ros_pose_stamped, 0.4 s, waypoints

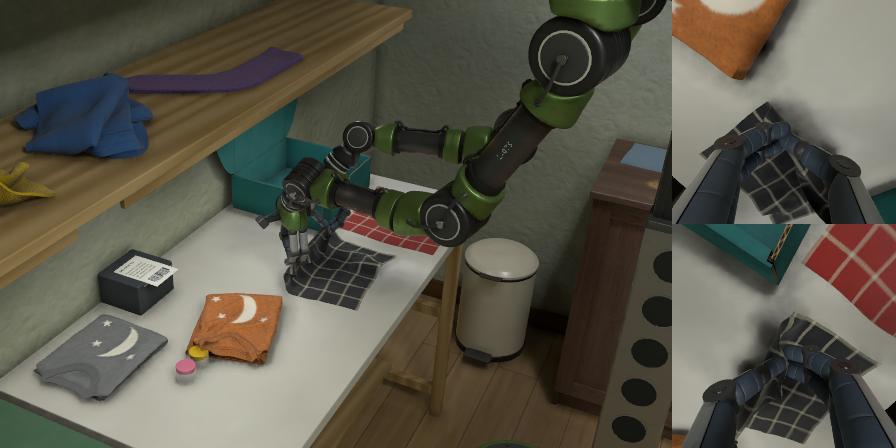R 648 -75 72, 0 0 -100, -80 -61 0, 0, tips 0 -7 142, 12 8 145, -12 9 145. L 645 103 71, -1 0 -100, 81 -58 -1, 0, tips 0 3 142, 12 -2 143, -12 -8 145. Base. Camera -133 1438 1040, 39 -78 -49, -89 -46 3
right_pose: {position: {x: 0.6482, y: -0.0752, z: 0.0716}, orientation: {x: -0.896, y: 0.444, z: 0.002, w: 0.001}}
right_gripper: {position: 0.0000}
right_thumb: {thumb_x: 0.0000, thumb_y: -0.0069, thumb_z: 0.1418}
right_index: {index_x: 0.0115, index_y: 0.0081, index_z: 0.1448}
right_middle: {middle_x: -0.0115, middle_y: 0.0089, middle_z: 0.1449}
left_pose: {position: {x: 0.6452, y: 0.1027, z: 0.0715}, orientation: {x: -0.889, y: -0.458, z: 0.003, w: 0.005}}
left_gripper: {position: 0.0000}
left_thumb: {thumb_x: 0.0000, thumb_y: 0.0034, thumb_z: 0.1416}
left_index: {index_x: 0.0115, index_y: -0.0017, index_z: 0.1433}
left_middle: {middle_x: -0.0115, middle_y: -0.0076, middle_z: 0.1451}
base: {forward: 0.0000, left: 0.0000, turn_left: 0.000}

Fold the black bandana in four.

right_pose: {position: {x: 0.6535, y: -0.0750, z: 0.0672}, orientation: {x: -0.895, y: 0.446, z: -0.001, w: 0.003}}
right_thumb: {thumb_x: 0.0000, thumb_y: 0.0076, thumb_z: 0.1344}
right_index: {index_x: 0.0115, index_y: -0.0043, index_z: 0.1394}
right_middle: {middle_x: -0.0115, middle_y: -0.0049, middle_z: 0.1389}
left_pose: {position: {x: 0.6500, y: 0.1034, z: 0.0669}, orientation: {x: -0.887, y: -0.461, z: -0.001, w: 0.003}}
left_thumb: {thumb_x: 0.0000, thumb_y: -0.0103, thumb_z: 0.1343}
left_index: {index_x: 0.0115, index_y: 0.0080, index_z: 0.1383}
left_middle: {middle_x: -0.0115, middle_y: 0.0075, middle_z: 0.1380}
base: {forward: 0.0000, left: 0.0001, turn_left: 0.000}
